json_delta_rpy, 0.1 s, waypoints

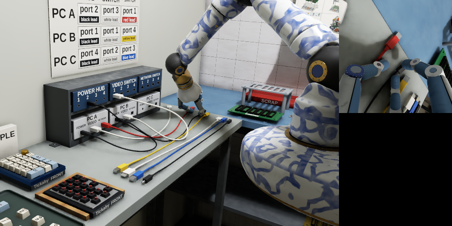R 532 -264 22, -2 -66 -75, -87 -36 34, 27, tips 0 -22 146, 19 11 147, -18 10 147. Base. Camera -35 862 383, 50 -82 -29, -84 -54 6

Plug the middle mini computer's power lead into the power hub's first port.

{"arm": {"position": {"x": -0.1, "y": 0.0, "z": 2.1}, "rotation": {"roll": 2.6, "pitch": -0.2, "yaw": 0.0}, "grip": 0.20, "thumb": {"thumb_x": 0.0, "thumb_y": -0.5, "thumb_z": 0.5}, "index": {"index_x": -0.1, "index_y": 0.5, "index_z": 0.1}, "middle": {"middle_x": -2.1, "middle_y": -0.3, "middle_z": 0.6}}, "base": {"forward": 0.2, "left": -0.2, "turn_left": 0.0}}
